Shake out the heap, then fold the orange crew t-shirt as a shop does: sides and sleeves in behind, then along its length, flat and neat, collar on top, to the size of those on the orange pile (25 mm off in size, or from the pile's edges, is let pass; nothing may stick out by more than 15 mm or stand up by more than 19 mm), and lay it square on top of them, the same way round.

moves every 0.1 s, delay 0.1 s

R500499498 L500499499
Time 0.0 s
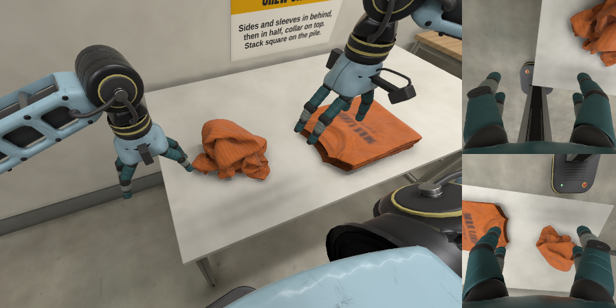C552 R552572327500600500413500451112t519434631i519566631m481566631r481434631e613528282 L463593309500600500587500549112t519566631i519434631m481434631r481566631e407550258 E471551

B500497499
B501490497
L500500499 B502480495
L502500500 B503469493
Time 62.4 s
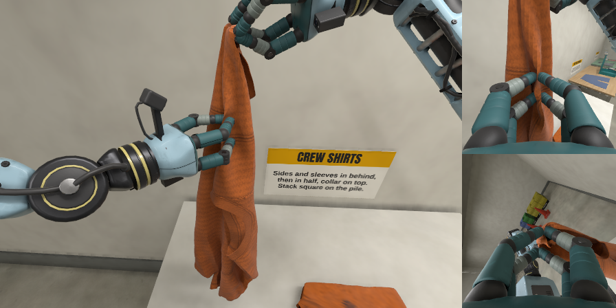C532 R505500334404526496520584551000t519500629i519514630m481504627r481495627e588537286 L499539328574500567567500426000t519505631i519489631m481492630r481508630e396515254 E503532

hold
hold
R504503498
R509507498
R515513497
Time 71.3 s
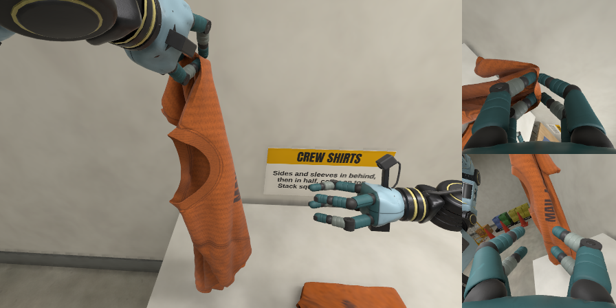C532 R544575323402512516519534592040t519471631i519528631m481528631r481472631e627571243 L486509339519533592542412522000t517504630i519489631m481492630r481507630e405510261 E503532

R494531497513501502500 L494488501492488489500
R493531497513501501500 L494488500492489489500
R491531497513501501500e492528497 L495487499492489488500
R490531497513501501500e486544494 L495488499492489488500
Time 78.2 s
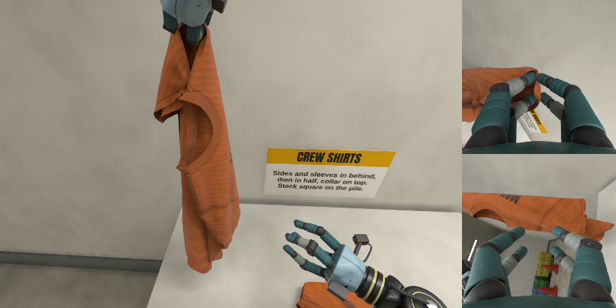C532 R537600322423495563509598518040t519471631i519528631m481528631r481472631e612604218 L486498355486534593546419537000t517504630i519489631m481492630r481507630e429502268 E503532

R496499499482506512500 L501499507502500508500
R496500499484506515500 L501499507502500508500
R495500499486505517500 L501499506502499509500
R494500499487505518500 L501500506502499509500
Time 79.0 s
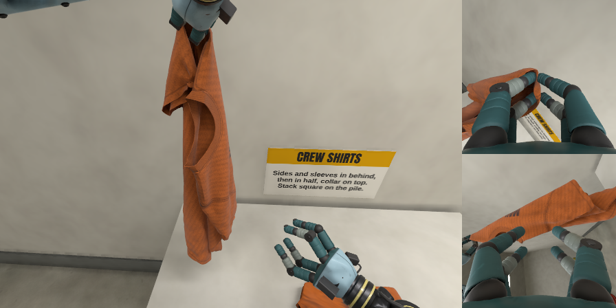C532 R534600323433493574473595484040t519471631i519528631m481528631r481472631e613602218 L487498361479528593561429535000t518504630i519489631m481492630r481507630e435502270 E503532

R487501502488506519500 L502499507501499509500
R486501502488506519500 L502499506501499510500
R485500502488506519500 L501499506502498509500
R484500502488506519500 L501500506502499509500
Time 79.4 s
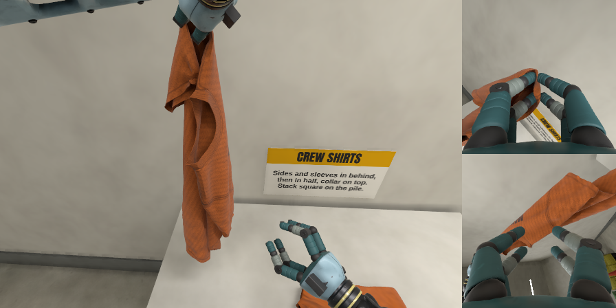C532 R530601324441490580451584474040t519471631i519528631m481528631r481472631e608608218 L488498364474525593568436536000t518504630i519489631m481492630r481507630e439502271 E503532

R483501502488506519500 L501500507501499509500
R482501503488505519500 L501500507501499510500
R481501503488505519500 L501500507501499510500
R481501504488506519500 L501499507501499509500
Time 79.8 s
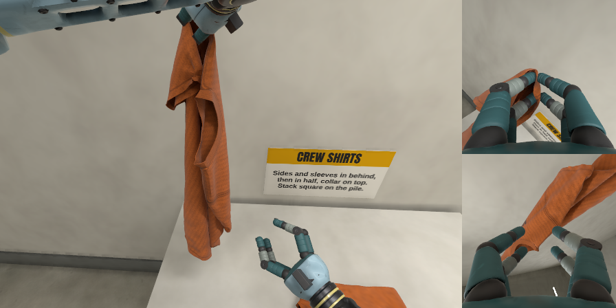C532 R525601325449490585433566467040t519471631i519528631m481528631r481472631e601614218 L489498367471521593574443536000t518504630i519489631m481492630r481507630e443503272 E503532

R481501504488506519500 L502499506501499509500
R480501504488506519500 L501499506501498509500
R479500503488506519500 L502500506501498509500e513502501
R479500504488506519500 L502500507501499509500
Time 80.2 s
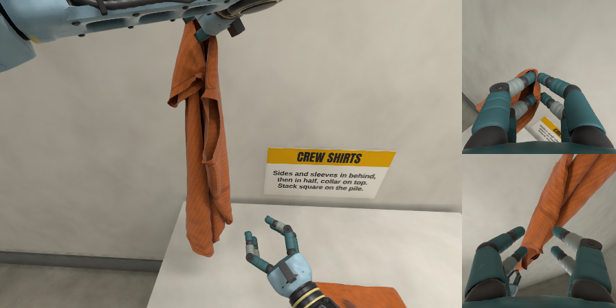C532 R519602327457491590418545465040t519471631i519528631m481528631r481472631e590620218 L489498369467518593579451537000t518504630i519489631m481492630r481507630e446504273 E503532

R478500504488506519500 L502500507501499509500
R478501505488506519500 L501499507501499509500
R477501504488506520500 L502499507501499510500
R479501504489505518500e452505495 L501499506501499509500
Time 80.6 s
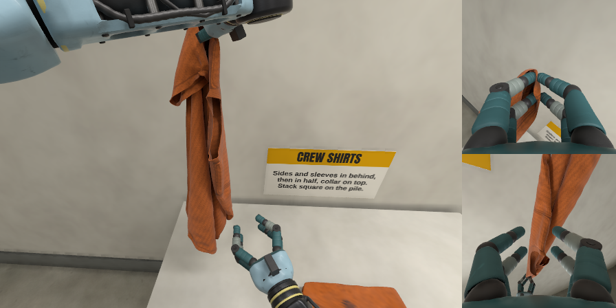C532 R512602329465496594408521466040t519471631i519528631m481528631r481472631e575625217 L490498372464514592583459538000t518504630i519489631m481492630r481507630e450505274 E503532

R482501503491504515500 L502499504501499508500
R488500502494503511500 L501499502
L500499500501500503500
R498499499
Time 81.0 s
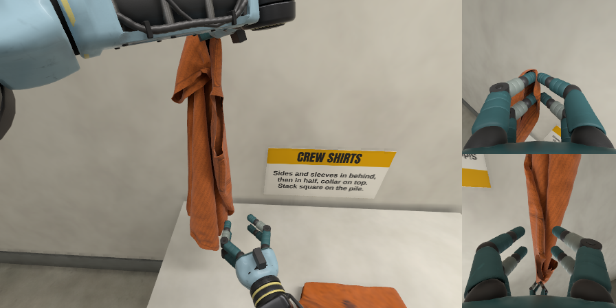C532 R507603331470500595405502470040t519471631i519528631m481528631r481472631e561626215 L491498374462510592585465539000t518504630i519489631m481492630r481507630e454506275 E503532

hold
hold
hold
hold
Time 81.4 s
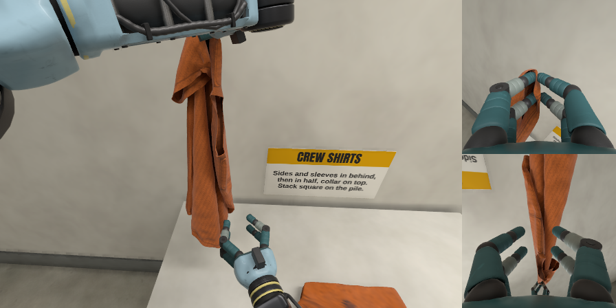C532 R507603331470500595405500470040t519471631i519528631m481528631r481472631e559626215 L491498374462509592586466538000t518504630i519489631m481492630r481507630e453506275 E503532

hold
hold
hold
hold
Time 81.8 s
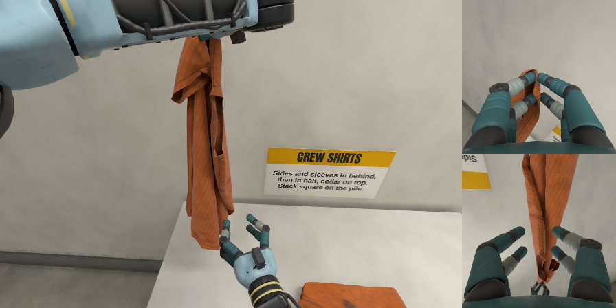C532 R507603331470500595405500470040t519471631i519528631m481528631r481472631e559626215 L491498374462509592586466538000t518504630i519489631m481492630r481507630e453506275 E503532

hold
hold
hold
hold
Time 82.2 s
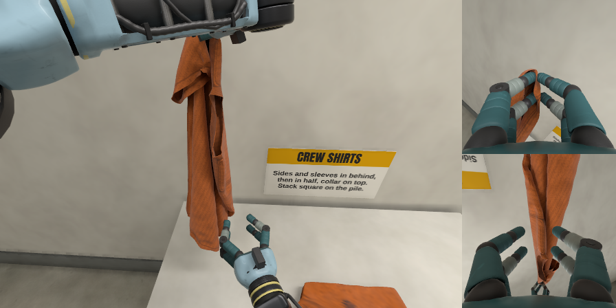C532 R507603331470500595405500470040t519471631i519528631m481528631r481472631e559626215 L491498374462509592586466538000t518504630i519489631m481492630r481507630e453506275 E503532

hold
hold
hold
hold
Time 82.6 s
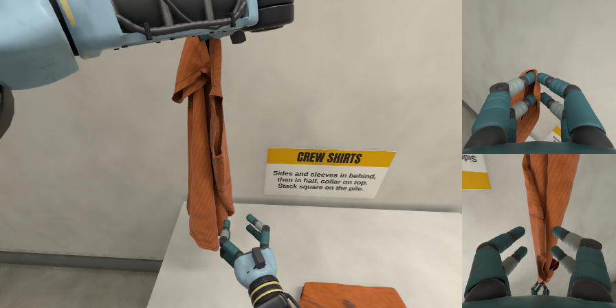C532 R507603331470500595405500470040t519471631i519528631m481528631r481472631e559626215 L491498374462509592586466538000t518504630i519489631m481492630r481507630e453506275 E503532

hold
hold
hold
hold
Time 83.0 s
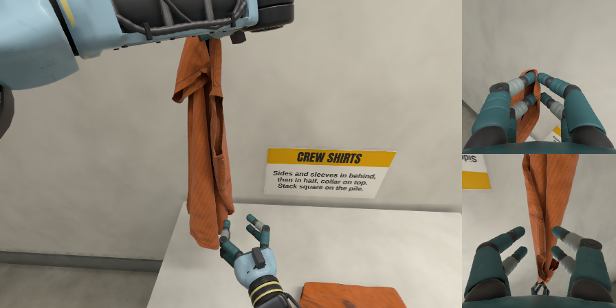C532 R507603331470500595405500470040t519471631i519528631m481528631r481472631e559626215 L491498374462509592586466538000t518504630i519489631m481492630r481507630e453506275 E503532

hold
hold
hold
hold
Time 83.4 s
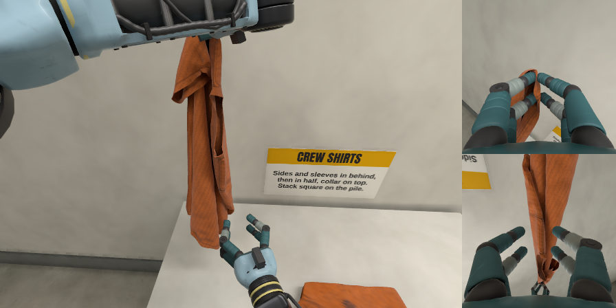C532 R507603331470500595405500470040t519471631i519528631m481528631r481472631e559626215 L491498374462509592586466538000t518504630i519489631m481492630r481507630e453506275 E503532

hold
hold
hold
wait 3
R499500499e508501507
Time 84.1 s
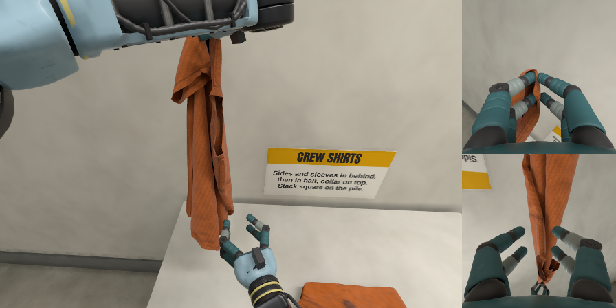C532 R507603331470500595405500470040t519471631i519528631m481528631r481472631e559626215 L491498374462509592586466538000t518504630i519489631m481492630r481507630e453506275 E503532

Re523502517
Re538501529
Re547499538
Re551494544 L501500499
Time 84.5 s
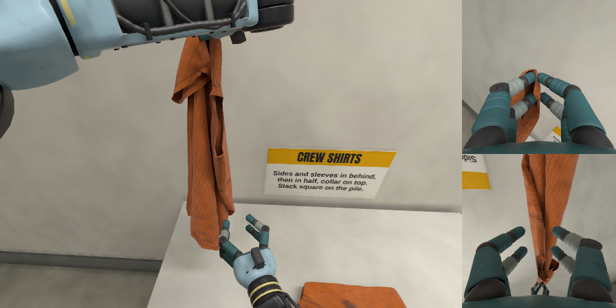C532 R506603331470500595405500470040t519471631i519528631m481528631r481472631e565626219 L491498374462509592586466538000t518504630i519489631m481492630r481507630e454506275 E503532

Re550489548
Re548483551
Re545477553
R499500500e534477548
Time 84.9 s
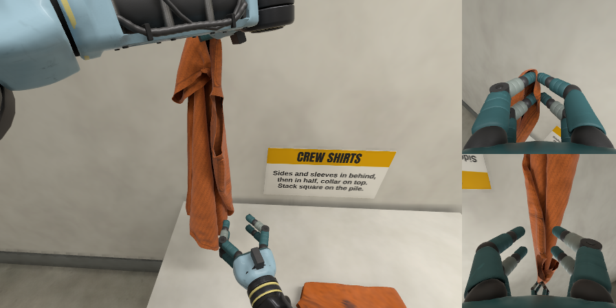C532 R506603331470499595405500470040t519471631i519528631m481528631r481472631e581624233 L491498374462509592586466538000t518504630i519489631m481492630r481507630e453506275 E503532

R496502504501502500500e513486534
R491504509502505500500
R485505514505508500500
R481505518506511500500
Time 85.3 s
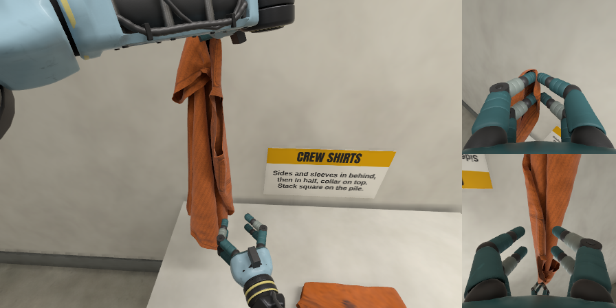C532 R505604333474498596404500474040t519471631i519528631m481528631r481472631e587619246 L491498374462509592586466538000t518504630i519489631m481492630r481507630e453506275 E503532

R480506520507512500500
R481506522507512500500
R483505522508512500500
R486503523508512501500
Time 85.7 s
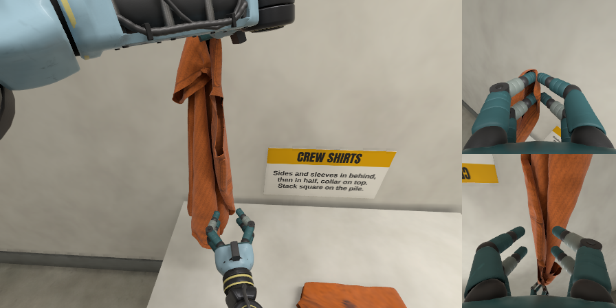C532 R499606340487490599401502487040t519471631i519528631m481528631r481472631e575622249 L491498374462509592586466539000t518504630i519489631m481492630r481507630e454506275 E503532

R488502522508513501500
R489501523507513501500
R491501522507513500500
R492501523507512500500
